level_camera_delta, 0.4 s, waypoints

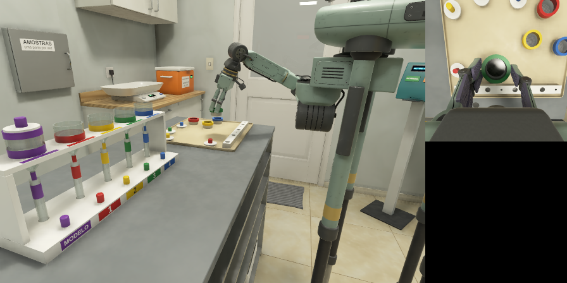R 23 204 1094, -32 94 11, 32 -1 95, 57. Base. Camera 343, 1 32 95, 100 -2 0

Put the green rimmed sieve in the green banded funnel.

R426428386499478501494 B500500500
